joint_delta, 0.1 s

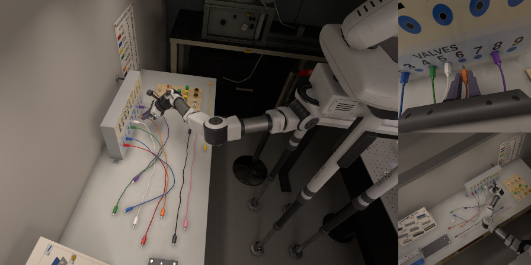R joints -24 85 105 82 139 58 -79, 947 -163 869, 71 1 -71, 1 -100 -1, 15. Torso joints 681. Base. Camera 646 717 1760, 0 -67 -74, -99 -9 9

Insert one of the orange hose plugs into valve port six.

R502500500495499497502485 B500500500
